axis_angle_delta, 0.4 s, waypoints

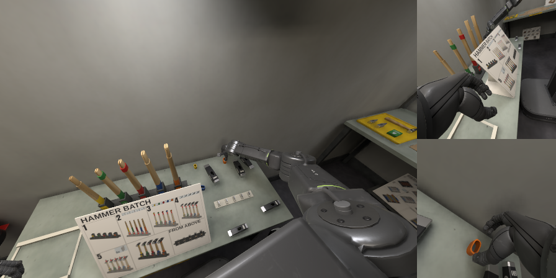R 591 -367 68, 1 1 -100, 96 -27 0, 49, tips 12 8 105, 20 70 106, 6 70 106, -8 34 55, -18 33 50. L 341 443 236, -34 -18 -92, -57 82 4, 23, tips 13 -21 105, 20 -58 105, 5 -57 105, -8 -34 55, -18 -33 49. Base. Head -25 44. Camera 127 -34 763, 65 -31 -70, -43 -90 0

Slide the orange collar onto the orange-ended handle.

right position: 0.4 -0.8 -1.3; rotation: -0.28 0.09 -0.96 3.0; gripper: 4.9; thumb: 0.1 0.1 0.0; index: 0.0 0.0 0.0; middle: 0.0 0.0 0.0; ring: 0.0 0.0 0.0; little: 0.1 0.0 -0.1
left position: 0.0 0.0 0.0; rotation: -0.93 0.36 0.00 0.1; gripper: 2.4; thumb: 0.0 0.0 0.0; index: 0.0 0.0 0.0; middle: 0.0 0.1 0.0; ring: 0.0 0.0 0.0; little: 0.0 0.0 -0.1
base: 0.0 0.0 0.0
